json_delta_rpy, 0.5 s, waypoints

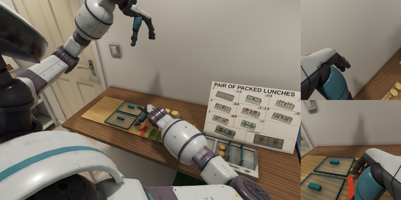R 597 197 56, -21 64 -74, 94 33 2, 52, tips 21 8 153, 21 108 155, 9 55 92. L 719 240 488, 0 0 -100, -100 0 0, 119, tips 22 14 152, 30 -130 154, 6 -130 154. Base. Camera 88 -388 716, 59 57 -57, 66 -75 -6

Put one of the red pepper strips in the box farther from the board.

{"right": {"position": {"x": 0.1, "y": 5.9, "z": 1.6}, "rotation": {"roll": -29.8, "pitch": -10.1, "yaw": 9.7}, "grip": 0.49, "thumb": {"thumb_x": 0.1, "thumb_y": -3.5, "thumb_z": 0.0}, "index": {"index_x": 0.0, "index_y": 3.9, "index_z": 0.0}, "middle": {"middle_x": 0.0, "middle_y": 0.0, "middle_z": 0.1}}, "left": {"position": {"x": 0.0, "y": 0.0, "z": -0.1}}, "base": {"forward": -0.1, "left": -0.2, "turn_left": 0.0}}
